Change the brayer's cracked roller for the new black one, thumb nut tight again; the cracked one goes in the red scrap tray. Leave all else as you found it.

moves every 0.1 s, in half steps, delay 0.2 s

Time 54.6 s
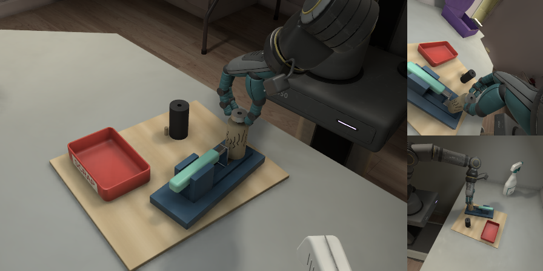C540 R518601378500600500436500577020t512522605i520555606m505555606e563536431

R498500500500404500500t501513496i499495498m500495497
R498500500500376500500t501516495i499493497m500494497
R500498500500360500500t500511497i499494498m500496498
R502498502500354500500
R502498502500354500500t500511497i499493498m500495498
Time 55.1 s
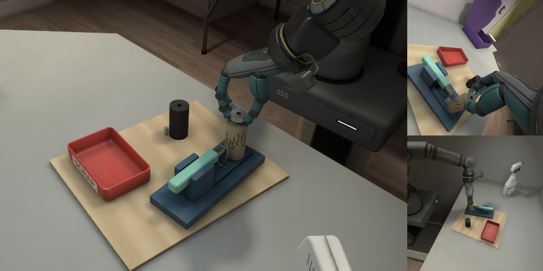C540 R518602378500600499410501544016t513524604i520554605m505553605e567531440

R502500502500360500500t500514496i499491498m500494498
R500498502500376500500t500515495i499491497
R498498500498392502500
R496498499498404502500
R494498501498408502500
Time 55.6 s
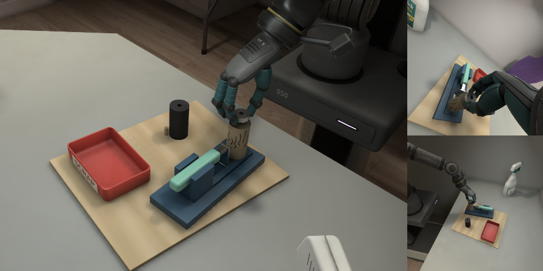C540 R519602378502600501414502450016t513525604i520554605m506552605e575526457

R494498501498410502500
R496498499498408502500t500509497i499494498m500496498
R498498498498398500500t500510497
R499498496498378500500t500512496i499493498m499495498
R499498496498362500500t501515496i499492498
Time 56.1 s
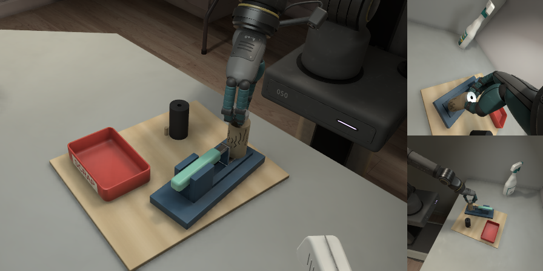C540 R518602379501600501467502406016t513524604i520554605m506552605e572526457

R499498496496352499500t501515495m500494498
R498498498496350499500t501516495i498490497
R498498500498350498500m500493498
R498498502500364498500
R498500502500388498500
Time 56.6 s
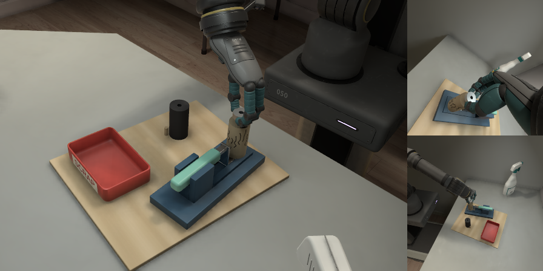C540 R518601378499600501558501419016t513525604i520554605m506552605e557533444

R500498502500422500500
R500494502
R500494502500482500500t499511497i499493498m500496498
hold
hold
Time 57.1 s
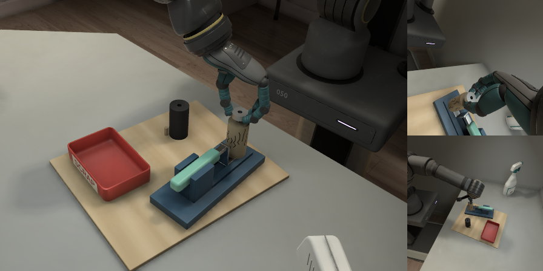C540 R518601378500600500595500467016t513524604i520554605m505552605e549540436

Rm500496499
hold
hold
R500500500t500508498i500495499m500497499
R500504500t500502500i500499500m500499500
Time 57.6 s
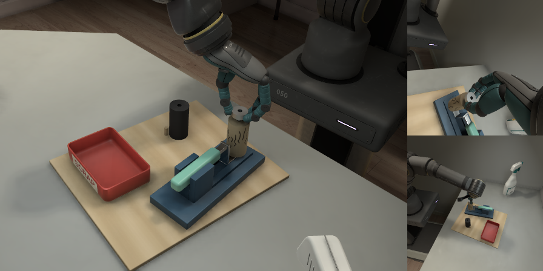C540 R518601378500600500595500470016t512524604i520554605m505552605e548540436

Rt500499500i500501500m500501500
Rt500499500i499501500m500502500
Rt500498500i500502500m500502500
Rt500498500i500503500m500503500
Rt500494500i500506500m500508500
Ri500506500m500508500
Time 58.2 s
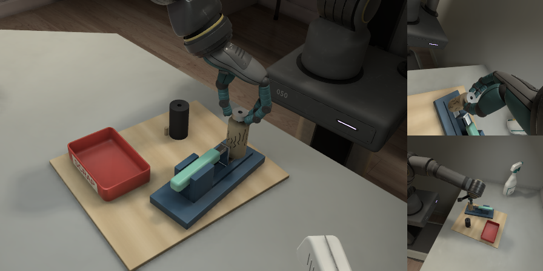C540 R518601378500600500595500470021t513521605i520556605m505555605e548540436

hold
hold
R498498502500522500500
R500498502500548500500
R500498502500588500500
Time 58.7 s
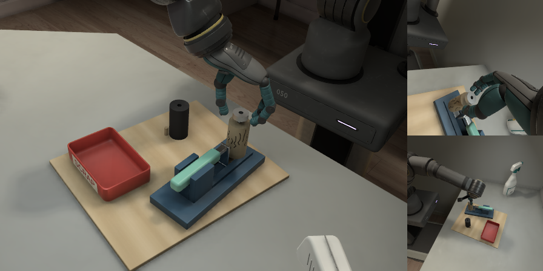C540 R518601378500600500595500468034t512516605i520562605m506563606e549540436

R500500500500616500500
R500500502500638500500
R500500502498646500500
R500498502498648500500
R498498502498646500500
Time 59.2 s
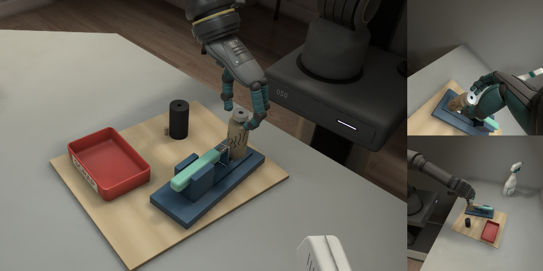C540 R519602378500600501546501411034t513516605i520562605m506563606e561530447

R498498502500630500500
R498498502500614502500
R498498500498600502500
R500498498498592502500
R501496496498590502500
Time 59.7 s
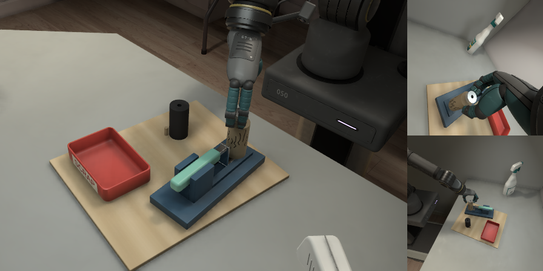C540 R519602379501600502466502406034t513516605i520562605m505563606e572526457

R499496496498590502500
R496498497498598502500
R494498499498614502500
R494496499497630504500
R494496499499642504500
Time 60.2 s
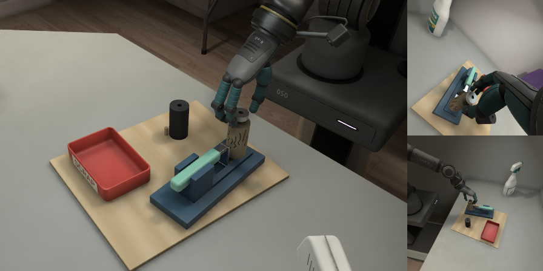C540 R519602379502600501412503452034t513516605i520562605m505563606e575526457

R496496499499648504500
R498498500499650504500
R498498502502642502500t500505500i500495500m500495500
R500500502502620502500t500506500m500494500
R500500502502590500500i500495500m500494500
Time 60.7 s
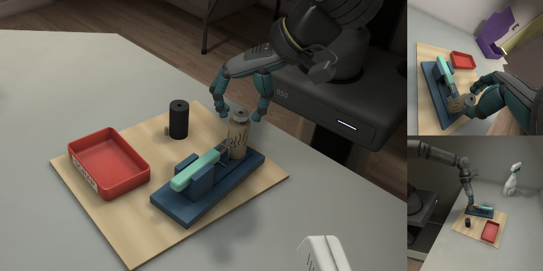C540 R519601378501600499408501539034t513516605i520562605m505563606e568530444

R502500502502554500500t500505500i500494500m500494500
R500500502500518500500t500504500i500495500m500495500
R500500502500478500500t500504500i500496500
R498500502500442500500t501505499i500498499m500498499
R498500500500404500500t501511496i499495498m500495497
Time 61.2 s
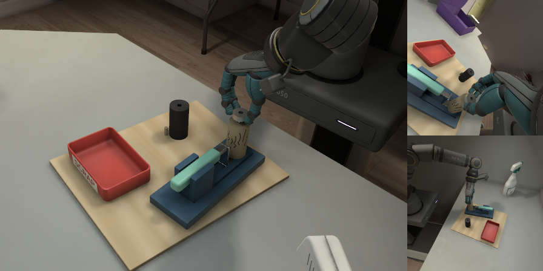C540 R519601378500600500436500577019t513522605i520554606m505554606e563536432

R498500500500376500500t501517494i499492497m499493496
R498498500500360500500
R500498502500356500500t500516495i499492498m500492497
R500498502500358500500
R502498502500364500500i498491497
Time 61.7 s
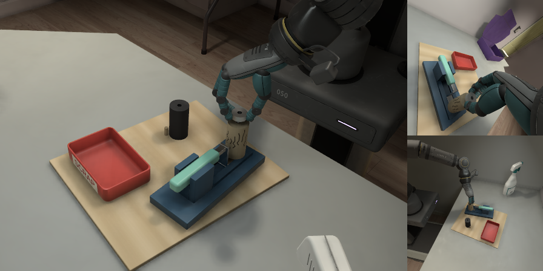C540 R518602378501600500400501505016t514525604i520554605m505553604e571528449

R500498500500378502500
R498498500498394502500
R496498499498404502500
R494498501498408500500
R494498499500408502500
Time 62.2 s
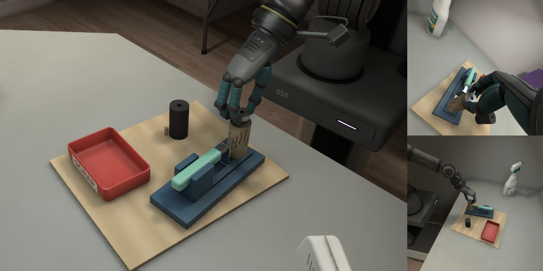C540 R519602378501600501425502434016t513525604i520553605m505553605e575526459

R496498497498408502500
R498498498498396500500
R499498496498378500500
R497498495496362499500
R497498495496354499500
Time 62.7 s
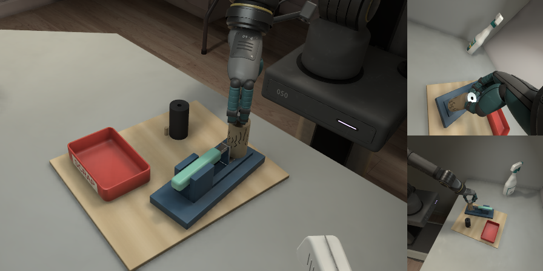C540 R519601379501600502489502401016t513525604i520553605m505553605e570527456

R498498498496350499500
R498498500498350498500
R498500502500364498500
R498500502500388498500
R498498502500422498500
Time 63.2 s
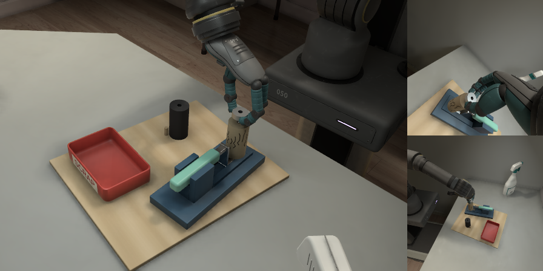C540 R518601378499600500572501431016t513525604i520553605m505553605e557533444

R500496502
R500494500500482500500
hold
hold
hold
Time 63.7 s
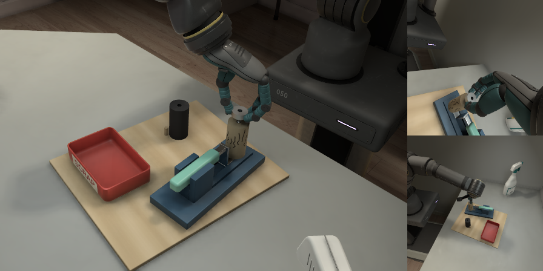C540 R518600378500600500595500468016t513525604i520553605m505553605e548540436

R500498502
R500490502500504500500
R500480502500510500500
R498468500500522500500
R498460500500534500500
R496456501500544500500
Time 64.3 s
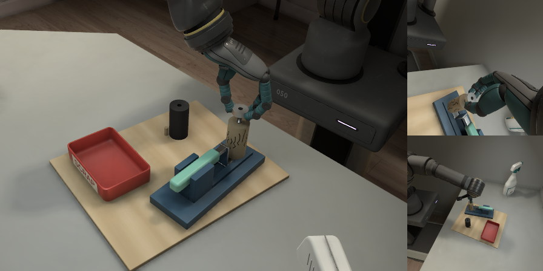C540 R518599378500600500594500465016t513525604i520553605m505553605e549539437

R493456503500548500500
R485462504500550500500
R475470506500550500500
R465480507500550500500
R460488510498550500500
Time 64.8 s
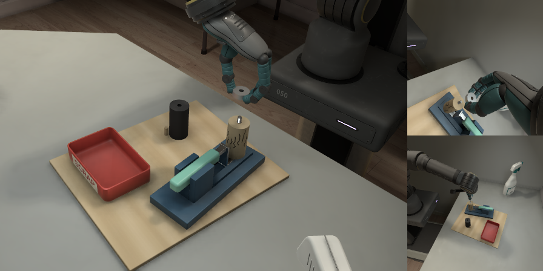C540 R517591378500600501579501439016t513525604i520553605m505553605e554534442

R456494509498550500500
R456498509500550500500
R456498509500550500500
R456498509500550500500
R456498509500550500500
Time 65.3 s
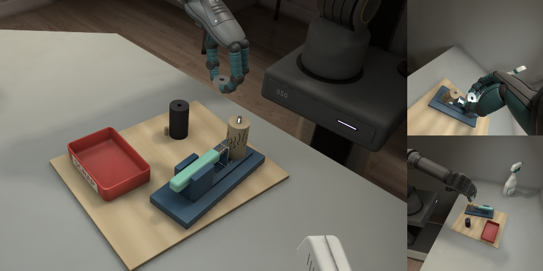C540 R509589380500600500553500415016t513525604i520553605m505553605e556533446

R456500509500550500500
R456500509500550500500
R456502509500550500500
R458510510500548500500
R462516508500548502500
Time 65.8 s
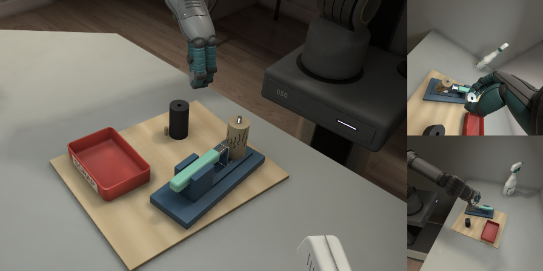C540 R500589382500600500521500402016t513525604i520553605m505553605e557531448

R473528506500548502500
R483534503500550502500
R491540503500550500500
R496542501500550500500
R500544500500550500500
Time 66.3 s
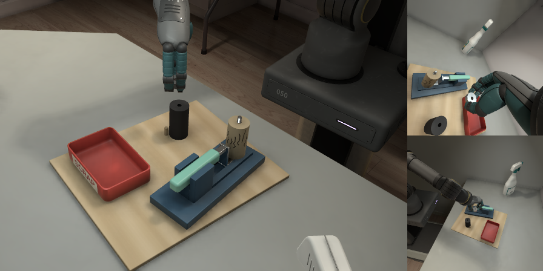C540 R494593383500600500486500401016t513525604i520553605m505553605e560530450

R500544500500550500500
R500544500500550502500
R498544500500550500500
R500544500500550500500
R500544500500550500500
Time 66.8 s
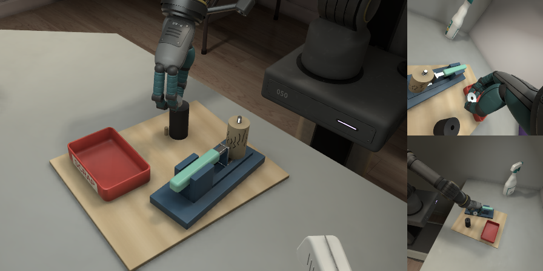C540 R494602383500600500453501412016t513525604i520553605m505553605e564529450

R500544500500550500500
R500544500500550500500
R500544498500548500500
R498544498500550502500e524510451
R498544500500550502500e529516442
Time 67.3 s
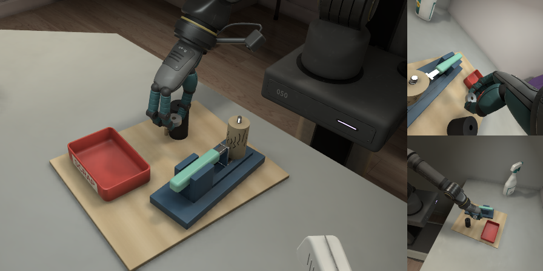C540 R494611383501600500426501433016t513525604i520553605m505553605e566529446

R498542500500550502500e534520437
R498538500498544502500e532522438
R498534500498536500500
R500528500500524500500
R500522500t500512496i499494498m500495498
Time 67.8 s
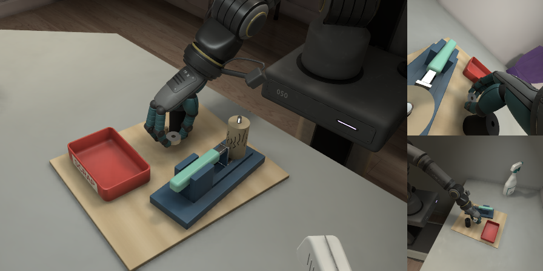C540 R494619383500600500409500458016t513525604i520553605m505553605e571532437

R500514500t500504499i500498499m500498499
R498508500500502500500t500499500i500501500m500501500
Rt500499500i500501500m500501500
Rt500499500i500502500m500502500
Rt500498500i500502500m500502500
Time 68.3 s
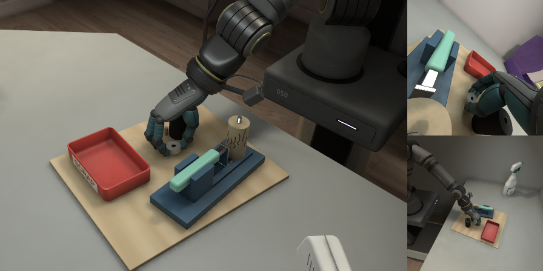C540 R494624383500600500405500468018t512523604i521554605m505554605e573535431

Rt501494500i500506500m500506500
Rt501493500i499508500m500508500
hold
Rt500497500
Ri500501500
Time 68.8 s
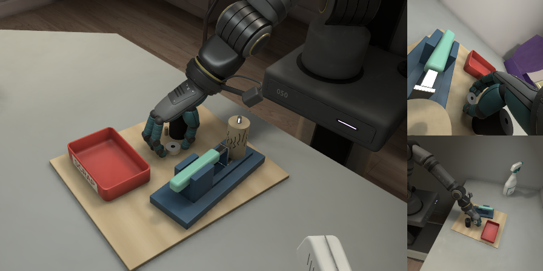C540 R494624383500600500405500468030t513518604i520560605m505560605e573535431

hold
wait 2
R500486502
R500472502496500499500t500497500i500503500m500503500
R499450504485496494500t500492500i500508500m500508500
R501434506472494487500
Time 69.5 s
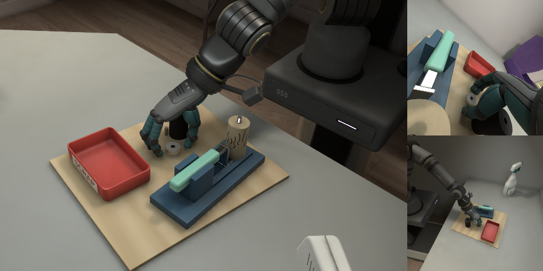C540 R494622383500600500405500468037t513515604i520564605m505565605e573534432

R503420509460492482500
R509416509456490481500
R517416511454490481500
R528422513454490483500
R544434517454490483500
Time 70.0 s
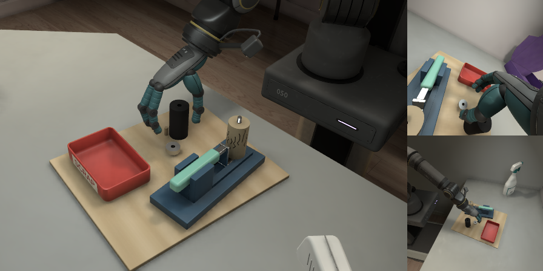C540 R496608384512596476407502463051t513507604i520571605m506572605e569528450

R560452519454490481500
R572474519454490481500
R575490514454490481500
R564504506462490484500
R547510497470492487500
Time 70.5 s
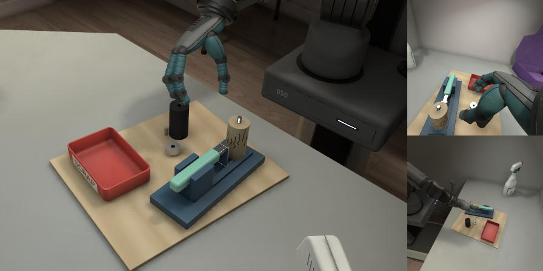C540 R508599387526582449410501456052t513507604i520571605m506572605e574526466

R525510496
R511508496490498496500
hold
hold
hold
